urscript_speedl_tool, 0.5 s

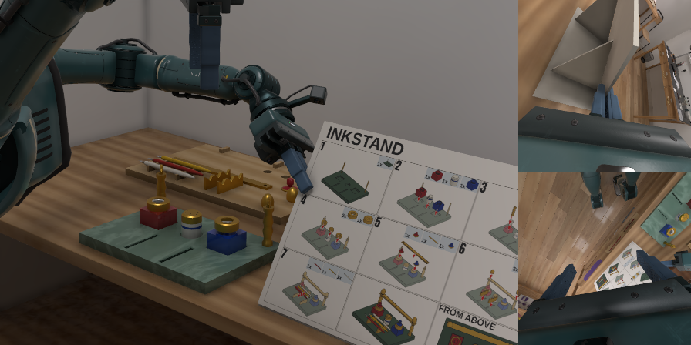R -61 211 1020, 0 100 0, -17 0 98, 110. L 86 438 1255, 38 56 -73, -57 -49 -67, 3. Base. Camera 613, 1 32 95, 100 -3 0

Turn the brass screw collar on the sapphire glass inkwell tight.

speedl(in_tool([0.000, 0.000, 0.000, 0.00, 0.00, 0.00]), a=5) # right
rq_move(0) # right
speedl(in_tool([0.000, 0.001, 0.000, 0.00, -0.01, 0.01]), a=5) # left
rq_move(172) # left
set_base([0.000, 0.000, 0.000])
